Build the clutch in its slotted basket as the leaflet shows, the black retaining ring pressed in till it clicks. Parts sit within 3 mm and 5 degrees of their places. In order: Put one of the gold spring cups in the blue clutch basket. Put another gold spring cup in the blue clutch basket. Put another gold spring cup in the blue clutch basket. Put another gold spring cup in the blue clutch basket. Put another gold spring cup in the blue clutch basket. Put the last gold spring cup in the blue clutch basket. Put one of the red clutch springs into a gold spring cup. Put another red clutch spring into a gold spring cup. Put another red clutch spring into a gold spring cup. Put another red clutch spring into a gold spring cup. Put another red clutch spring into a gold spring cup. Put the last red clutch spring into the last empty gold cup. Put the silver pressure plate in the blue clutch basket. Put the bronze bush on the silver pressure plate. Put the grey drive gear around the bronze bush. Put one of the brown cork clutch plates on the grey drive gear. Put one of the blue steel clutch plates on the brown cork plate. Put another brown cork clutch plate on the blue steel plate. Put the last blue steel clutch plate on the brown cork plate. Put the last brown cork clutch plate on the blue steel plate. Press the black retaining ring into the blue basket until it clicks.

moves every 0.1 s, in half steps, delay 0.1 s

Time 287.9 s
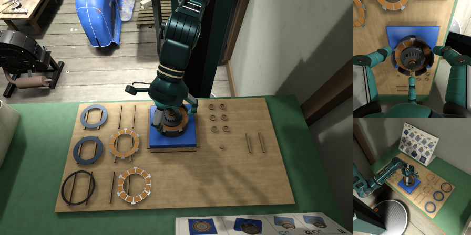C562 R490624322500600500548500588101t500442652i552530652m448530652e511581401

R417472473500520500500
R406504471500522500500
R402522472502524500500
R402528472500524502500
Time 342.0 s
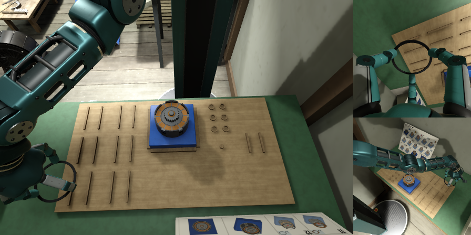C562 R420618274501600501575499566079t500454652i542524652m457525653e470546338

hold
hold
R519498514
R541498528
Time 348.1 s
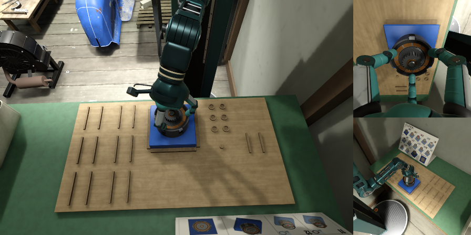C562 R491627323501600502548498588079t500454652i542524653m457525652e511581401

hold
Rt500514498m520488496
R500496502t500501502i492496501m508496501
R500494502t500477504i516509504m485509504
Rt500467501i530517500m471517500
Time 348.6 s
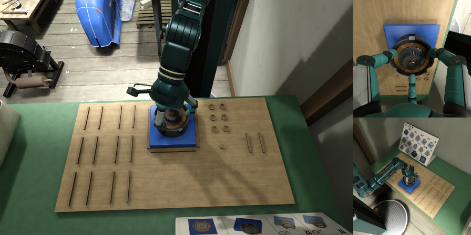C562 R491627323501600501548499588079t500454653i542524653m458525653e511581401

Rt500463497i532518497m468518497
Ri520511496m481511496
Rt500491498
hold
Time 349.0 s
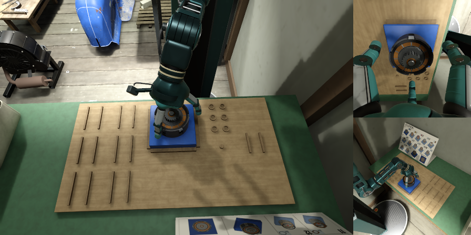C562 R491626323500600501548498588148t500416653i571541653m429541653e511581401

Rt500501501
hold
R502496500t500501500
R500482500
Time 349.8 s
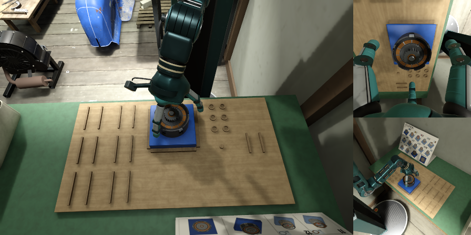C562 R491619323500600501548499588148t500415653i574542653m427542653e510581399

R500436500498500500500
R502452500
R502466500
R500482500
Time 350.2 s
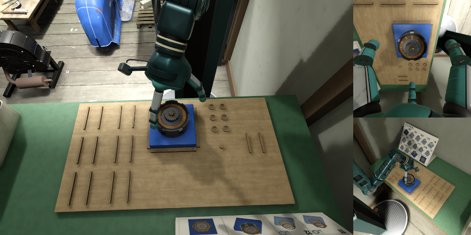C562 R492606323500600500548500588148t500415653i574542653m427542653e509582394

hold
hold
hold
hold
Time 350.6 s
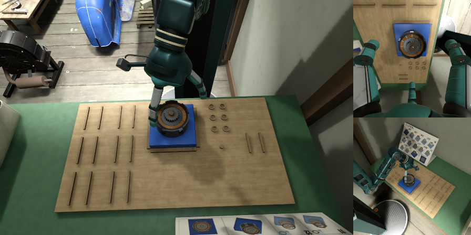C562 R492604323500600500548500588148t500415653i574542653m427542653e509582393

hold
hold
hold
hold
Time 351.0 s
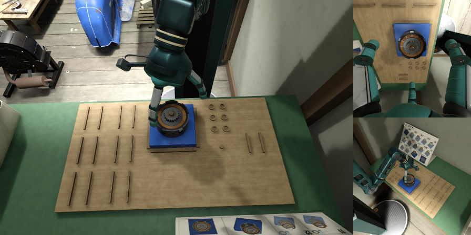C562 R492604323500600500548500588148t500415653i574542653m427542653e509582393

hold
hold
hold
hold
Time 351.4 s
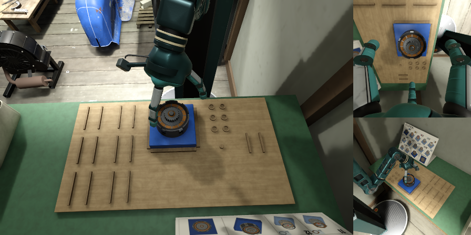C562 R492604323500600500548500588148t500415653i574542653m427542653e509582393

done
